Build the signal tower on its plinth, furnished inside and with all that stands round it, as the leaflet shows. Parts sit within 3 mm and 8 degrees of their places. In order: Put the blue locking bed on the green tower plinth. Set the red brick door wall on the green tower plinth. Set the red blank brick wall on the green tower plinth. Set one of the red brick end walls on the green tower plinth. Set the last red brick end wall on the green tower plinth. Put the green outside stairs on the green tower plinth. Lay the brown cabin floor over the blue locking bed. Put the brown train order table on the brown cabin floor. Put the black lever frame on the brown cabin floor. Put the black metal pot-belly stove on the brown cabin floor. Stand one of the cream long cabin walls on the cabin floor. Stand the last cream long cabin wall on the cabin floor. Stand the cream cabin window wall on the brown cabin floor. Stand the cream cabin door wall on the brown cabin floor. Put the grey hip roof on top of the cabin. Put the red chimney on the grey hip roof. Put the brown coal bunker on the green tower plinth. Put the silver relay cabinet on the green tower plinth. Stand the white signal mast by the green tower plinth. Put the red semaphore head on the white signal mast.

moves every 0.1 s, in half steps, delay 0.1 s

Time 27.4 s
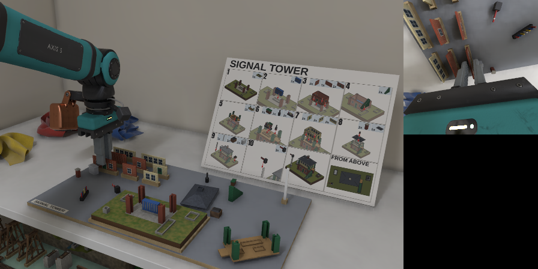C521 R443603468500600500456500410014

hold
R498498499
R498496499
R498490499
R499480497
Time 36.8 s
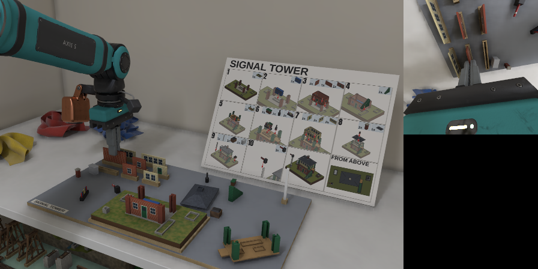C521 R447599477500600500456500410002

R516418472
R533430445501500503500
R547458416
R559480396502500504500
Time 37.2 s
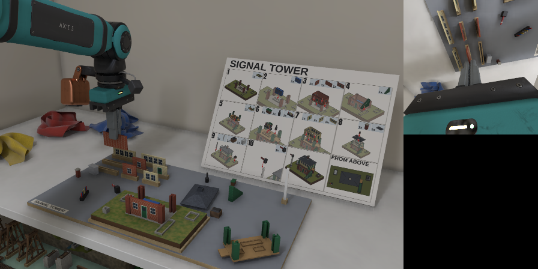C521 R450588472500600500457500410002

R566490385501500503500
R569492380501502503500
R570492379501502503500
R570492379501500503500
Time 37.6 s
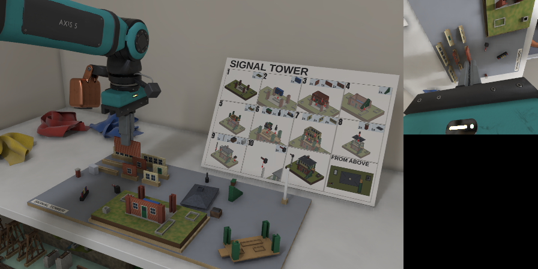C521 R461586453497600502456500410002

R569492380501500503500
R565494387501500503500
R557498399501500503500
R542508425
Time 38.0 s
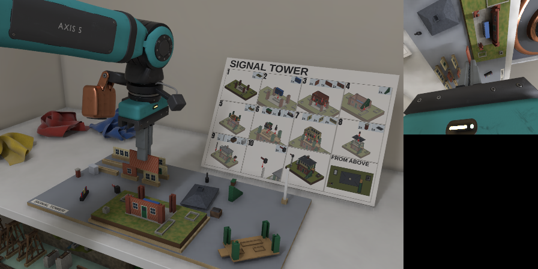C521 R474585432494600503456500410002

R528518454
R513516478
hold
hold
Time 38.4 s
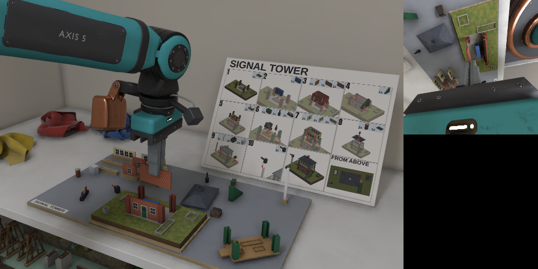C521 R480587422494600503456500410002

hold
R498498499
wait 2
R498502499
R498506499502502501500
R499510497
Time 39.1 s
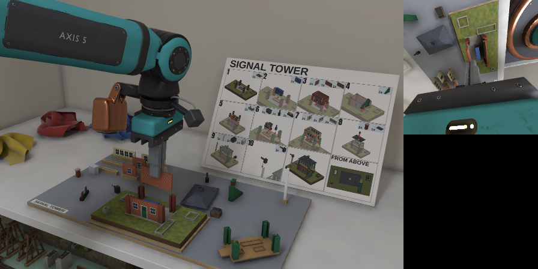C521 R480588422494600503456500410002

R499510497
R499510497
R501508498499500497500
R498510499495500492500
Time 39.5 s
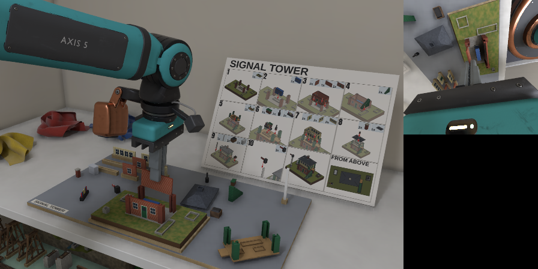C521 R480590422493600504456501410002

R496512500494500487500
R496522500495500488500
R496530500
R498538499
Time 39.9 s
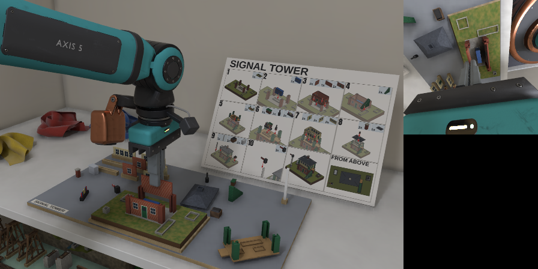C521 R480593422500600501456501410002

R498538499
R498524499
hold
hold
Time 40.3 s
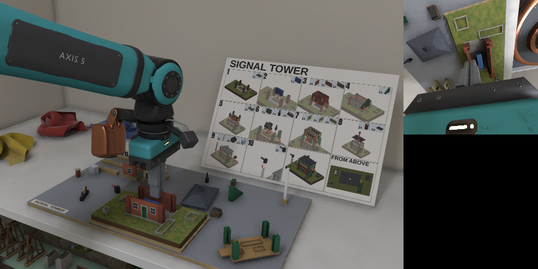C521 R480599422500600501456501410002

R499498497500500500514
R499498497500500500510
hold
R498498499
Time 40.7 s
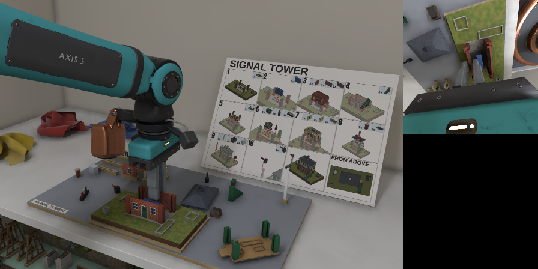C521 R480599422500600501456501410012

R498494499
R497476501500502500500
R496456502500510500500
R489450514500540500500
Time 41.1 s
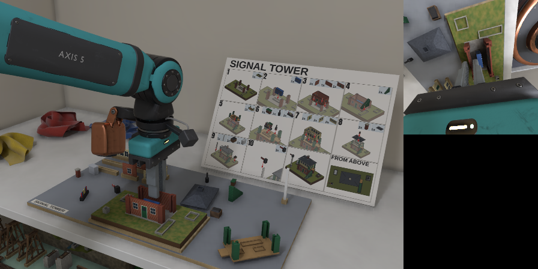C521 R480597422500600501455501411012

R483460529500574500500
R477480540500600500500
R475492546500612500500
R472498546500618500500
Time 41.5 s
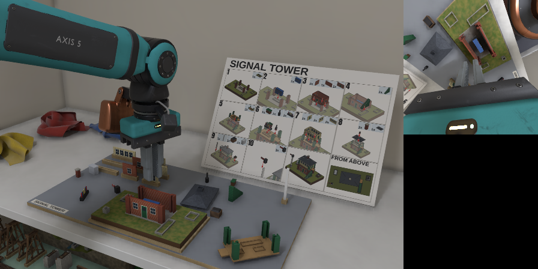C521 R477591427500600500420501440012

R474500547500620500500
R474502547500620500500
R472502546502618501500
R472502546503620499500
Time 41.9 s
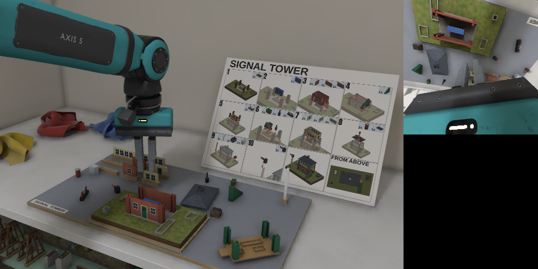C521 R473592436500600499400500510012

R471500548501622498500
R473500549500624500500
R473500549500624500500
R471502548500624500500
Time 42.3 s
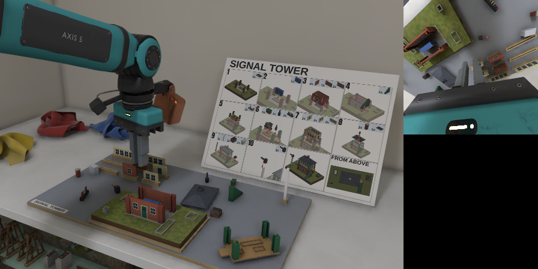C521 R468592445500600500435500576012

R471502548501624498500
R471504548501620498500
R475506546500614500500
R480514537502594501500
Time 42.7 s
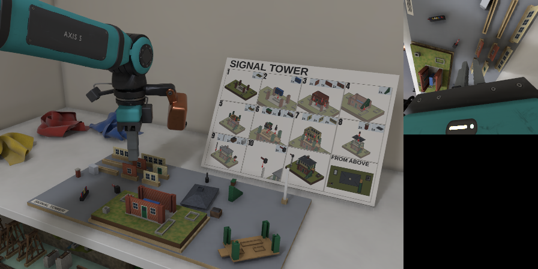C521 R463593454500600500505500600012

R486518527502568501500
R490516513500538500500
R494508506500516500500
R497502501
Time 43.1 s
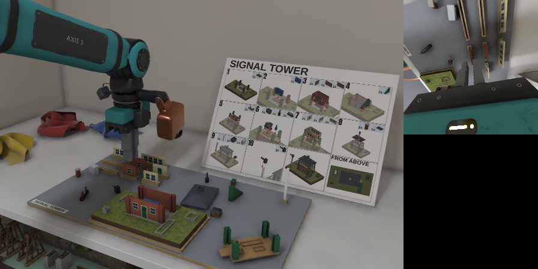C521 R461596458500600500543500590012

hold
R499498497500500500500
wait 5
R493510503
R489524507
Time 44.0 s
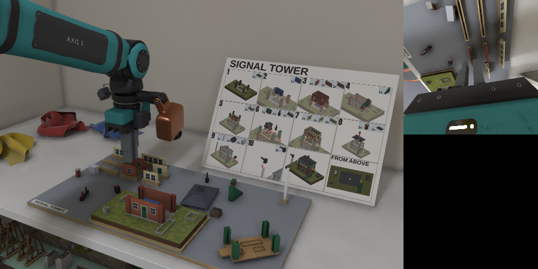C521 R461597458500600500544500590012

R489534507500502500500
R493532503
hold
R499506497
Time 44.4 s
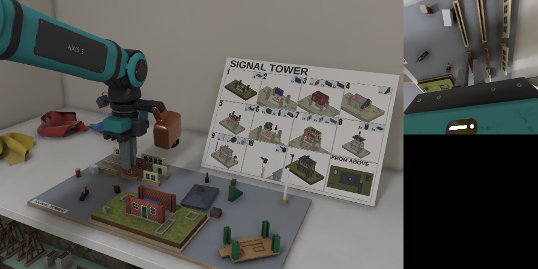C521 R459603460500600500545500589012

hold
hold
R498498499500500500488
hold
hold
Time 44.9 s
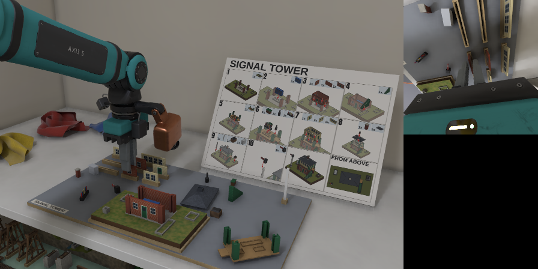C521 R459603460500600500545500589011

hold
R499494497
R499486497
R499472497
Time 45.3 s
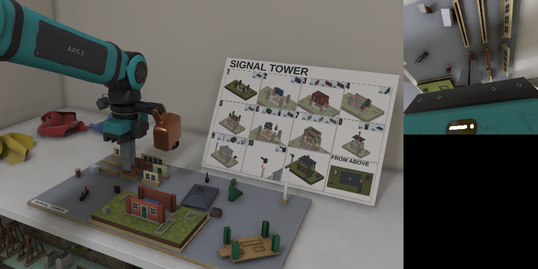C521 R459602460500600500545500589002

R499456497500498500500
R502442489501488498500
R505432475499472497500
R511436451498448496500
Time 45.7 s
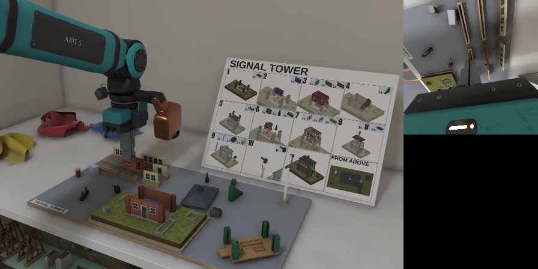C521 R460595459500600500541500591002

R517454429499422495500
R520472412500402493500
R522482404501392491500
R521484401502388489500
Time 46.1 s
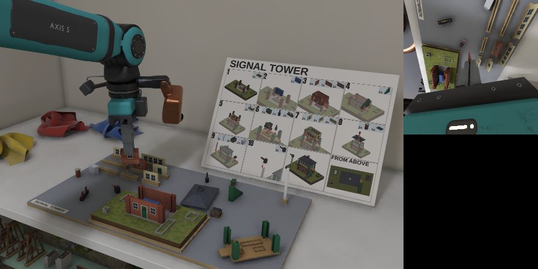C521 R463588446504600500493500600002

R521484401503388490500
R521484406505392491500
R520486412506398494500
R514496429506416494500
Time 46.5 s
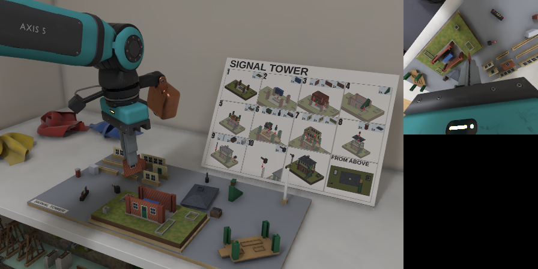C521 R467585429507600507431500573002

R509510450504442498500
R505516473501468498500
R501512487
hold
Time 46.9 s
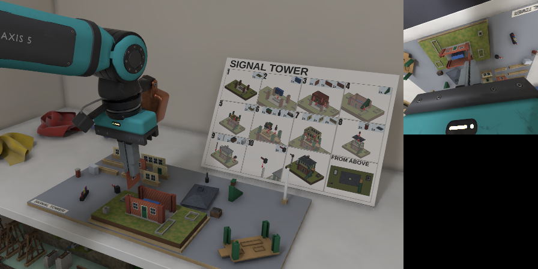C521 R469587421505599511411500545002

R499498497501498498500
hold
hold
hold
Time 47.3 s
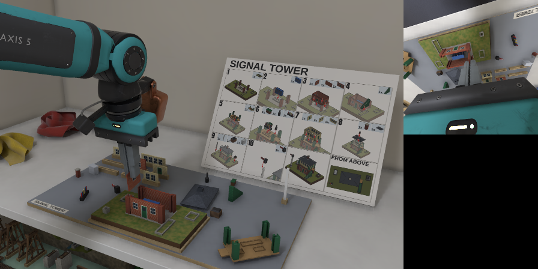C521 R469587421506599511410500544002

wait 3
R498502499
R497508498
R497512498499500502500
R499512497
R499510497
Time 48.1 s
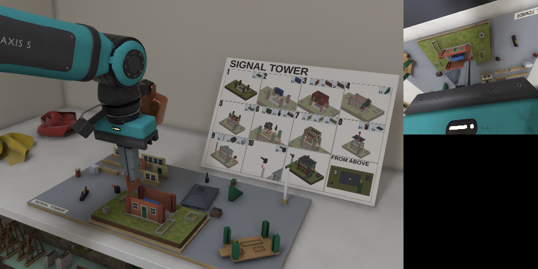C521 R468589420506599511410500544002

R499508497499500502500
R498508499490500506500
R501512503478500510500
R501524503478500510500
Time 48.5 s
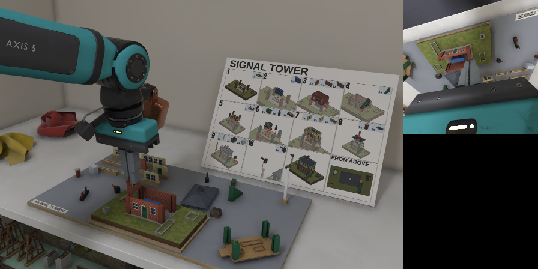C521 R469591420504600508410500544002

R499534502
R498538499
R498536499
R498526499
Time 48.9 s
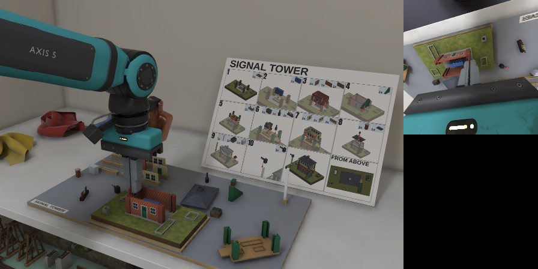C521 R469597421500600500410500544002

hold
hold
R498502499500500500514
R498502499500500500508
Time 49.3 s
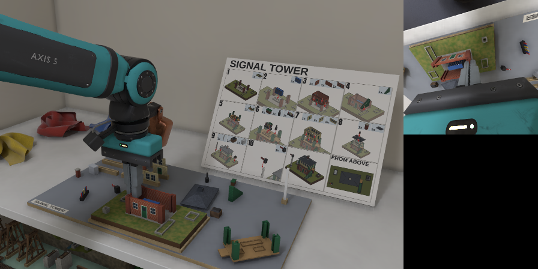C521 R469599421500600500410500544002

hold
hold
R499492497
R499476497
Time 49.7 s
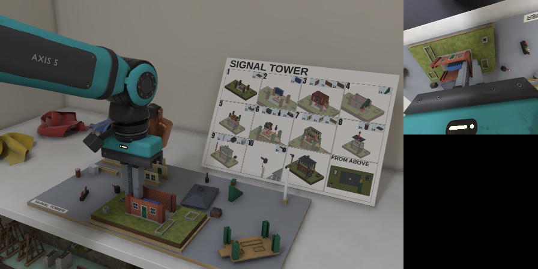C521 R469600421500600500410500544010

R499460502500504500500
R498452520500520500500
R495458544500542500500
R494474573500570500500
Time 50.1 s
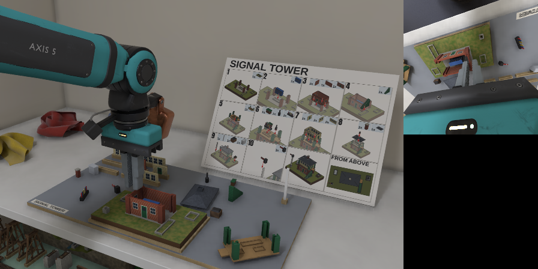C521 R469593423500600500414500550010

R492490595500592500500
R491502609500606500500
R489504612500610500500
R489504612500612500500
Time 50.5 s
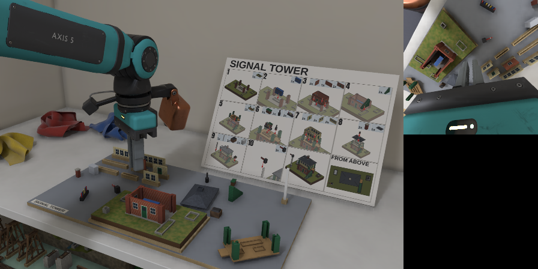C521 R468592440500600500454500589010

R489504612501610498500
R491506606501604498500
R491508594501592498500
R492516568502568501500
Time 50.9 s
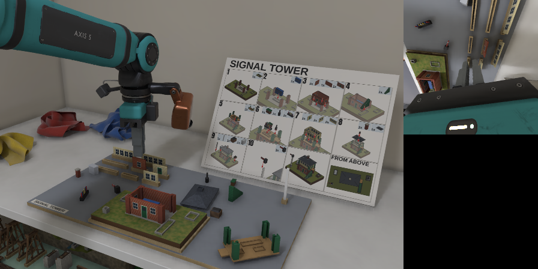C521 R466593460500600499519501598010

R496522542502544501500
R498518520
R499508506500508500500
hold
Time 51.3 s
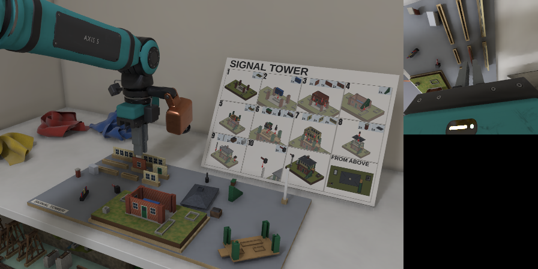C521 R465597467500600500544500590010

hold
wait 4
R493510503500500500503
R488522505
R488532505
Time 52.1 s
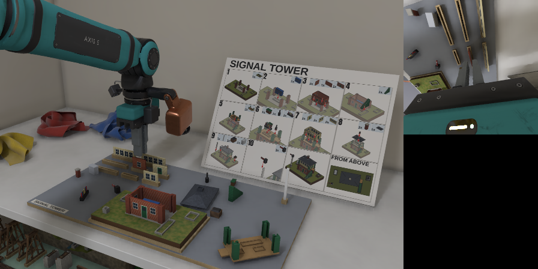C521 R465598468500600499544501590013

R493530500
R498520499
hold
hold
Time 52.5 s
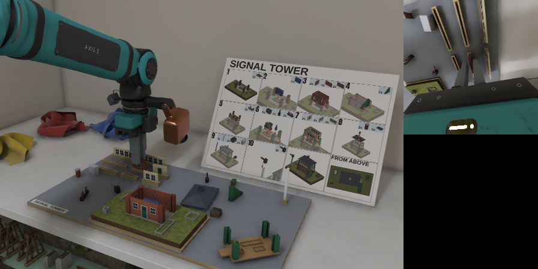C521 R464603468500600499544501590013

hold
R498496499500500500488
hold
hold
hold
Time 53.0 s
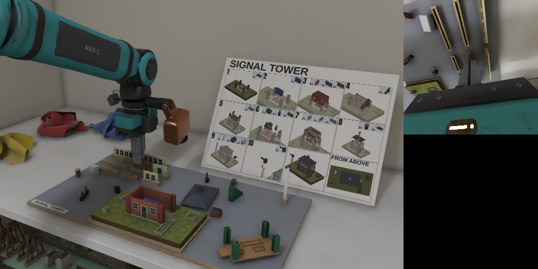C521 R464603468500600499544501590002

hold
R499490497
R499480497
R499462497
R501446494501496498500
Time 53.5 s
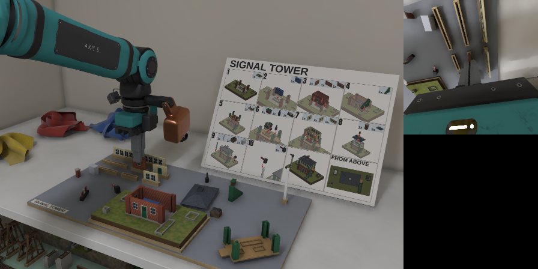C521 R464601468500600499544501590002

R509434473501480498500
R520432447499458497500
R534448411499432495500
R543466384500410493500
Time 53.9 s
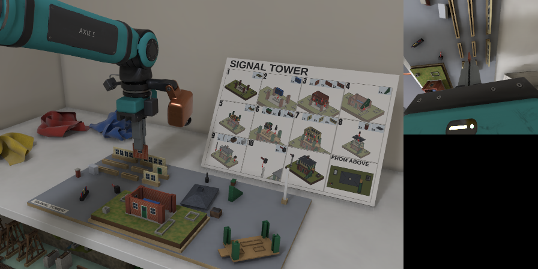C521 R466590463501600500529500596002

R551480367501396491500
R551484363501392491500
R549484366502394489500
R549486371503398490500
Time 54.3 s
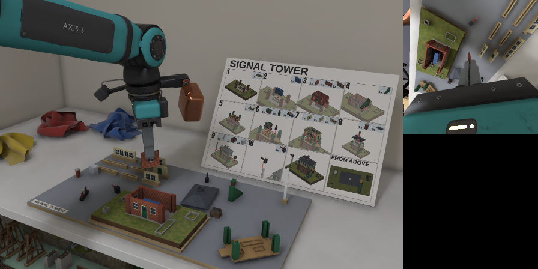C521 R475587440505600502467499594002

R546486376505402491500
R543488384504406493500
R532498407503424495500
R522512436502448497500
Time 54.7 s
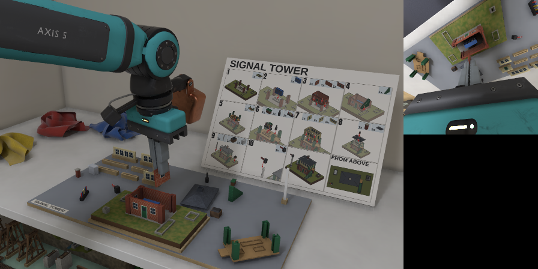C521 R483585418507599510419500559002

R510516467501474498500
R504510486
hold
R498498499500498500500
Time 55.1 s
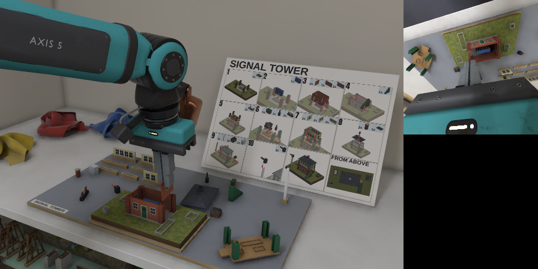C521 R486587412506599511411500545002

hold
hold
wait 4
R498502496
R498506496
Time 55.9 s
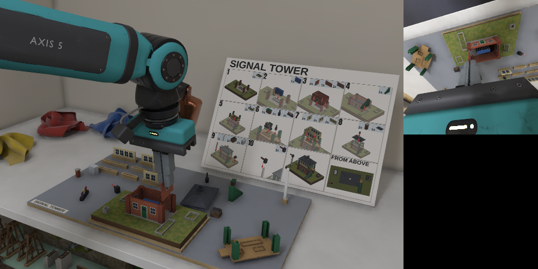C521 R486587412506599511410500544002

R498510496
R498510499
R498508499
R498506499497502501500
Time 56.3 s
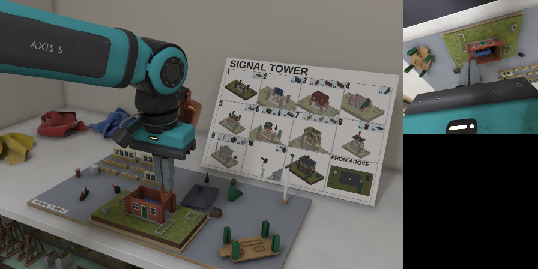C521 R486589412505599511410500544002

R500508500487502506500
R501512503478500510500
R501524503479500511500
R500532500
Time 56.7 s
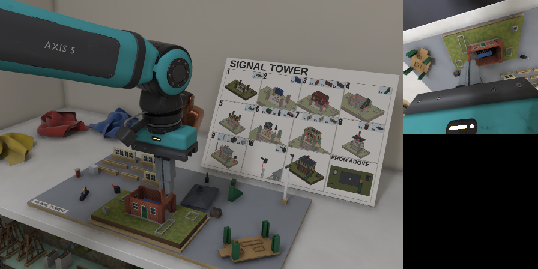C521 R486592413502600503410500544002

R498538499
R498538499
R498526499
R498512499
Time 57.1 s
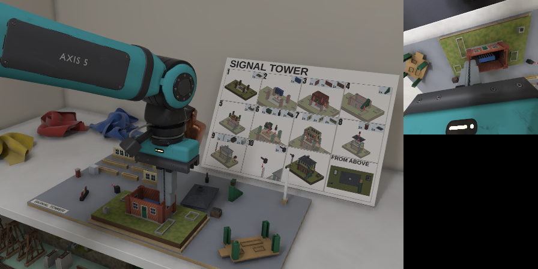C521 R486599413500600500411500545002

hold
hold
R498500499498500499514
R498500499498500499512
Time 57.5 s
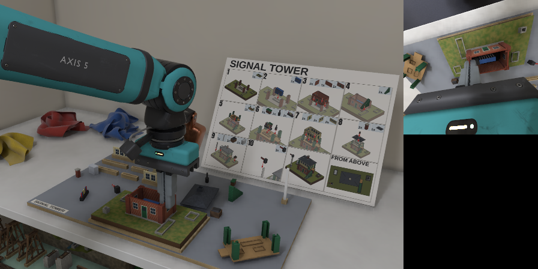C521 R486599413500600500411500545008

hold
hold
R498486499
R498468499
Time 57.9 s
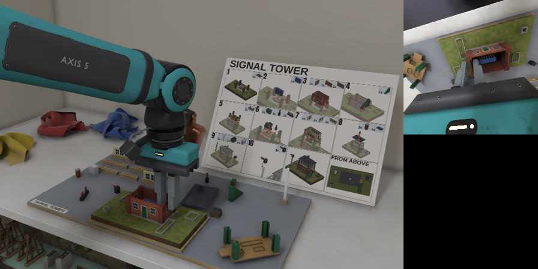C521 R486599413500600499411501545014

R509456508502502501500
R531454523502506501500
R558468544500512500500
R584486562500520500500
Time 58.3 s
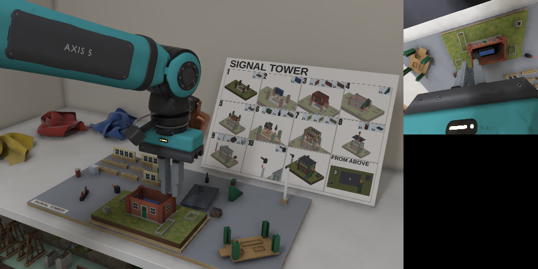C521 R489593415500600500411500547014

R601500574500524500500
R609506579500524500500
R606506577500524500500
R597508572501522498500
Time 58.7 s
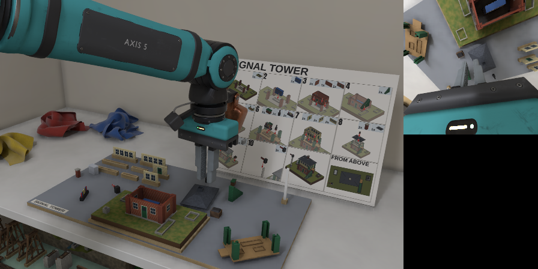C521 R507593428499600500419500558014

R577512558501518498500
R551520540501512498500
R525520520
R508512507
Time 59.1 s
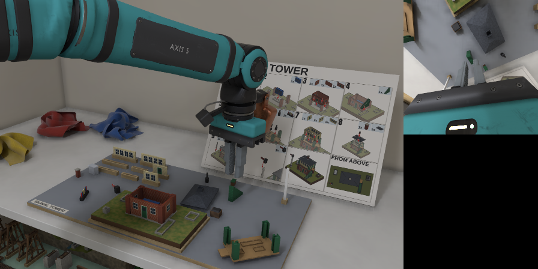C521 R520596438499600500425500567014

hold
R498498499
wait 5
R503490507500496500509
R509484512500490500500
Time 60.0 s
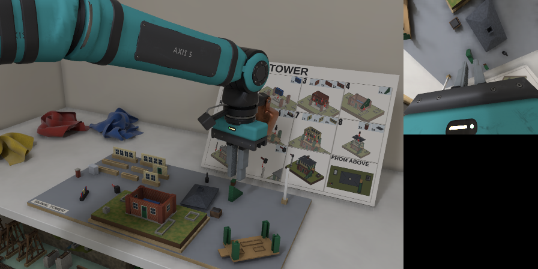C521 R521597439500600500426500567014

R513492517500486500500
R513504517500486500500
R509508512500490500500
R503502507
